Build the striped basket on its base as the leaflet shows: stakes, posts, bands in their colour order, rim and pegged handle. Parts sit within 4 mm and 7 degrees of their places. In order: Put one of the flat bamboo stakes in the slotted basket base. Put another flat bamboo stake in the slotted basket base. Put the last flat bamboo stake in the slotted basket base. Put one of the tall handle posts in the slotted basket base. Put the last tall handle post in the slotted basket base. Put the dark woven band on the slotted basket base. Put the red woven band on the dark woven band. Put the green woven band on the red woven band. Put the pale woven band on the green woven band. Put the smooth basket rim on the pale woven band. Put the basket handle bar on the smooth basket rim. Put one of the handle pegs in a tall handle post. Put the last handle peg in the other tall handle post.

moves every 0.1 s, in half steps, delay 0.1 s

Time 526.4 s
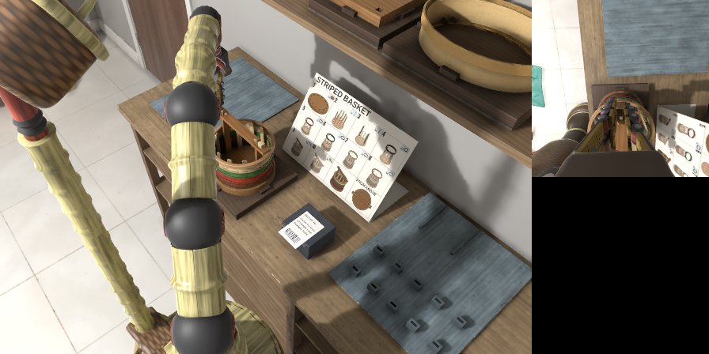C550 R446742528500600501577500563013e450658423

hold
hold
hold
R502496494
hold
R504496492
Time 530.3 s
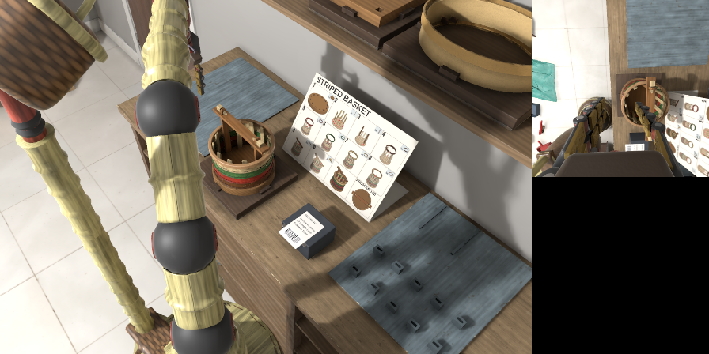C550 R432713503500600501577500563060e445637399

hold
hold
R504504508500500500464
R511514524
R522534549
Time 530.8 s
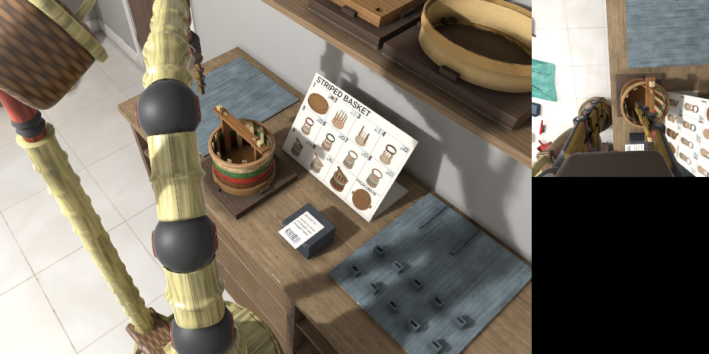C550 R432714505500600500577500563060e445637400

R531550573
R536564586
R538566590
R536566580
R531564567
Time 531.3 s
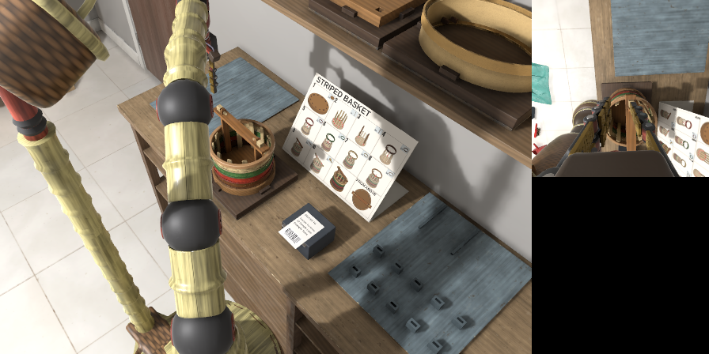C550 R441730527499600499577501563033e447654420

R520550545504500498500
R511534524
R504512506
hold
hold
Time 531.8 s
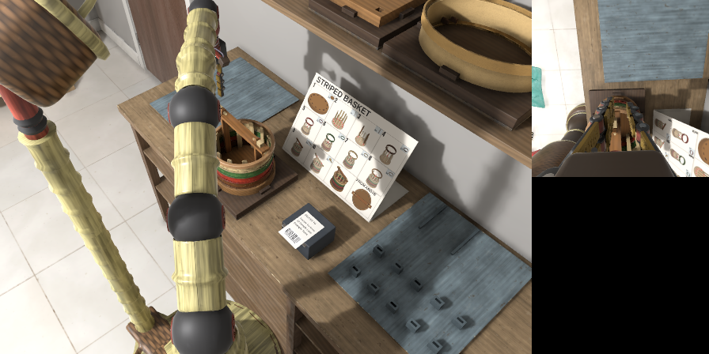C550 R445741537500600500577500563024e449666431

hold
R500502498
R502504496
R504504492
R504504492
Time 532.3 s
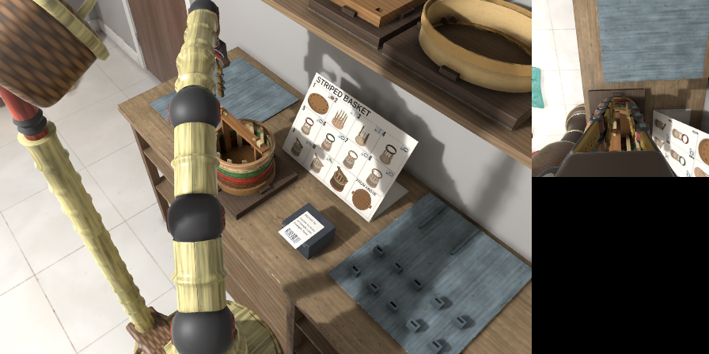C550 R445742537500600500577500563024e449666431

R504504492
R504502492
R504500492
R504498492
R504496492
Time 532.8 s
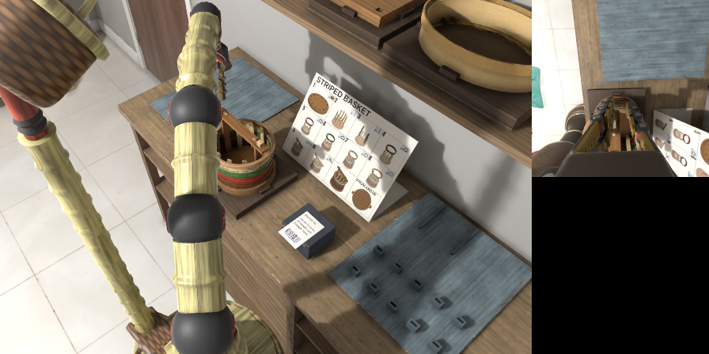C550 R446743536500600500577500563024e449665430

R504496492
R504496492
R504496492
R504496492
hold
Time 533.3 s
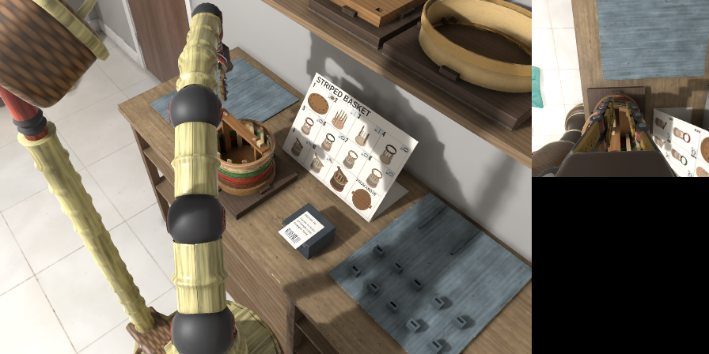C550 R447744534500600500577500563024e450664429

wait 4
R498496496
hold
hold
hold
R496488500
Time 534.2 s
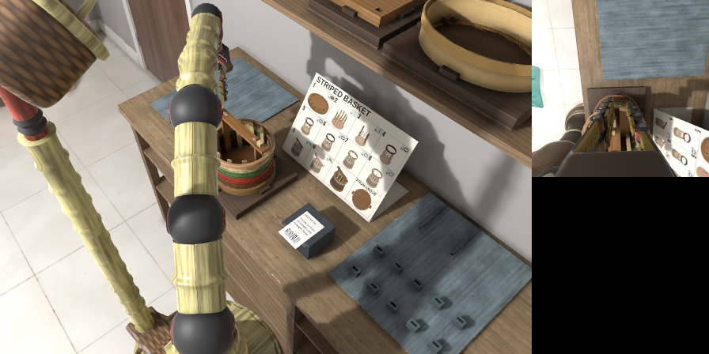C550 R447744534500600500577500563024e450664429

R492480504
R492462502
R492450494500500500536
R487444471
R480446447
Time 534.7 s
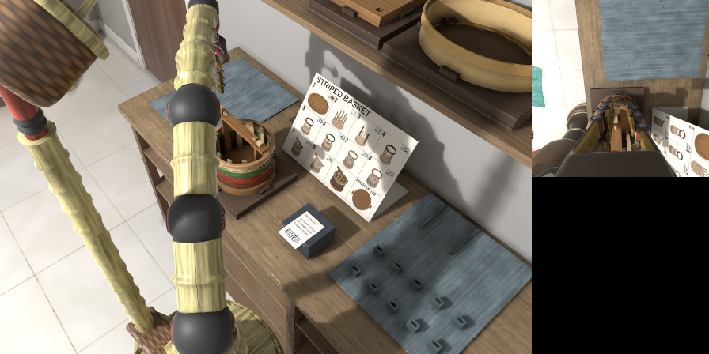C550 R444734534500600500577500563024e449661427

R473446433
R469448429
R469450429
R471452429
R471452429
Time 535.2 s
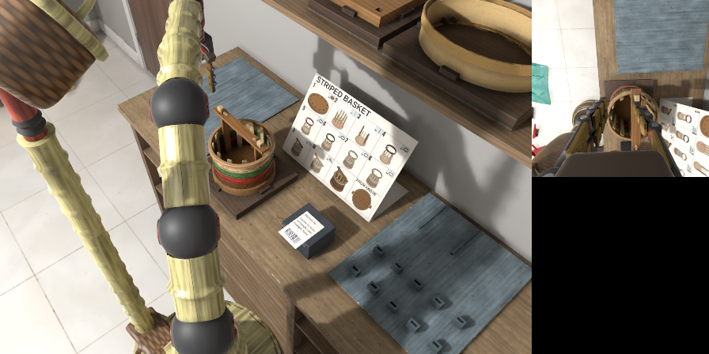C550 R437721515500600501577499563060e446644410

R473454431
R479462445
R484472463
R491486482
hold
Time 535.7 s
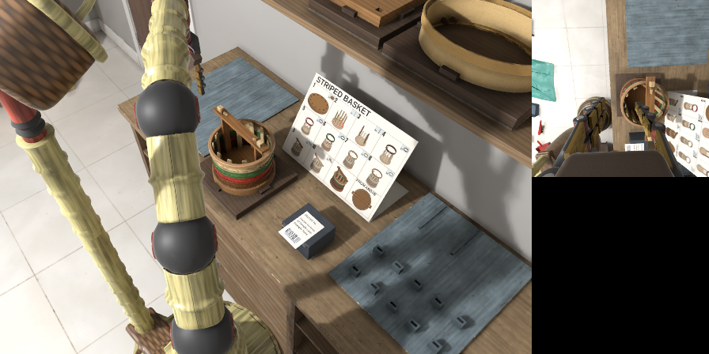C550 R432713503500600501577499563060e445637399

hold
hold
hold
hold
R500496494
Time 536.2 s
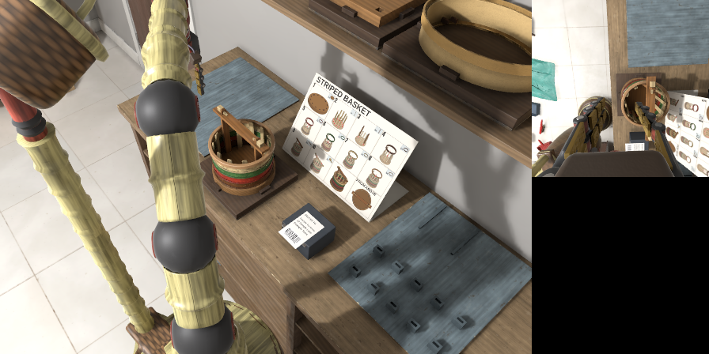C550 R432713503500600500577500563060e445637399

hold
hold
R502494496
hold
R500496496
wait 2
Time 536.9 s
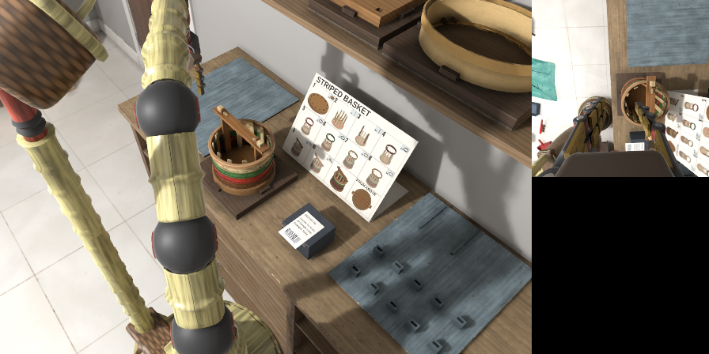C550 R432713503500600500577500563060e445637399

hold
hold
hold
hold
hold
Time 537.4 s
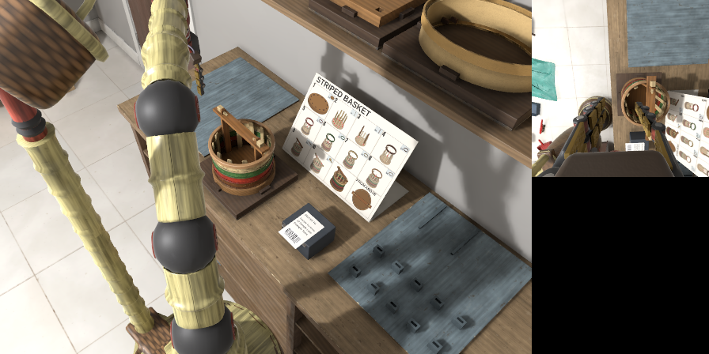C550 R432713503500600500577500563060e445637399

hold
hold
hold
hold
hold
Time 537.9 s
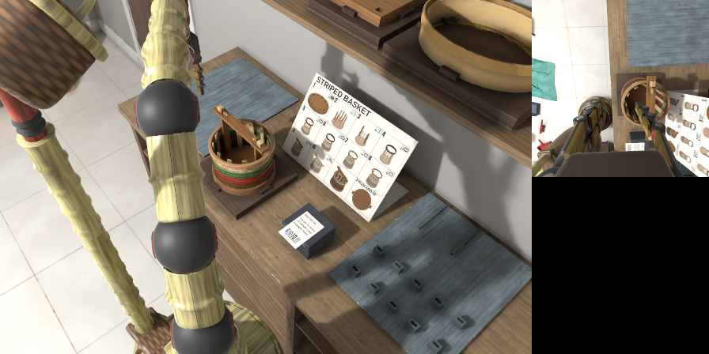C550 R432713503500600500577500563060e445637399

done
